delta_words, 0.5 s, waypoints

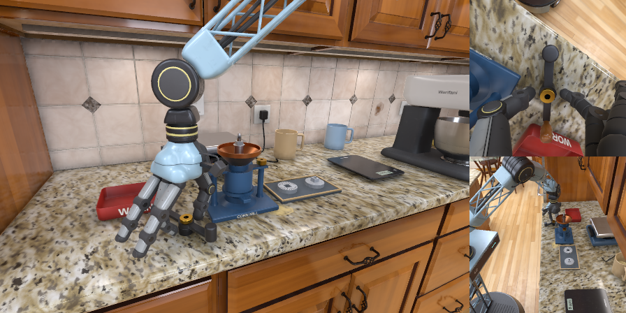R -102 286 431, -1 100 -1, -62 -2 -78, 46, tips 0 -36 176, 30 122 159, 0 34 178, -30 122 159. Camera 1234, 0 31 95, 100 -2 0

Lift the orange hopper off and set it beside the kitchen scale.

R right 1 up 13 open 1t500499500i500503498m500500500r500502498
